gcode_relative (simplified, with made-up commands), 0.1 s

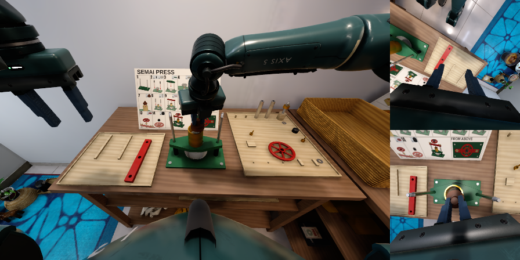R 447 2 207, 34 8 -94, 26 -96 2, 16. L 327 272 301, 1 1 -100, -31 95 0, 51. Base. Head 2 42. Camera 113 3 465, 74 2 -67, 3 -100 0

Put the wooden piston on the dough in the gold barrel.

T1 G91 G1 X-1.2 Y1.4 Z-0.1 A0.0 B0.0 C0.0 S11.6
